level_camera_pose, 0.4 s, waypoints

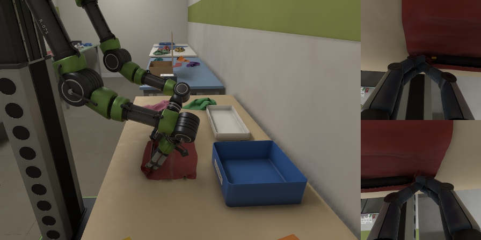R -107 489 698, -55 83 0, 1 0 -100, 0, tips 0 -4 144, 12 -1 144, -12 3 146. L -116 490 922, -56 83 -1, 1 0 -100, 0, tips 0 1 143, 12 0 145, -12 0 145. Base. Camera 524, 0 40 91, 100 0 0
R473622424445583500501500400000t500500500i500500500m500500500 L471622480444583499501500400000t500500500i500500500m500500500 B500500500

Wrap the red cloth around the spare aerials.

R474623425444583499501500400000t500524485i500484490m500479488 L471623480443582499501500400000t500478485i500518489m500518489
